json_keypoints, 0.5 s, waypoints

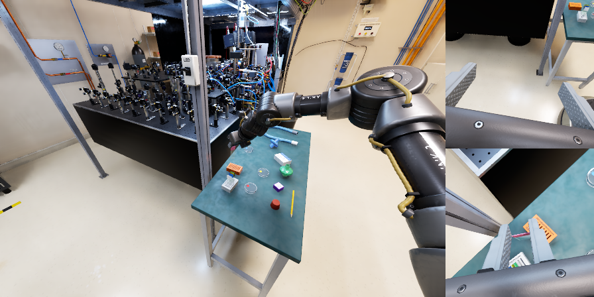R 714 -148 196, 59 24 -77, 36 -93 0, 24. L 304 552 347, 71 -44 -55, -62 -77 -18, 110. Base. Head -8 34. Camera 137 -13 576, 82 -12 -56, -15 -99 0
{"right": {"points": [643.2, -176.3, 288.2, 706.2, -127.4, 195.8, 722.3, -168.7, 195.6]}, "left": {"points": [219.3, 605.4, 413.1, 264.3, 502.5, 335.6, 344.4, 602.2, 358.8]}, "base": [0.0, 0.0, 0.000], "head": [-0.146, 0.599]}

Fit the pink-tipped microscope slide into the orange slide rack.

{"right": {"points": [683.2, -208.3, 282.2, 726.1, -142.0, 189.7, 753.0, -171.3, 189.7]}, "left": {"points": [219.6, 605.4, 413.1, 264.6, 502.5, 335.5, 344.7, 602.2, 358.7]}, "base": [0.2, 0.0, 0.002]}
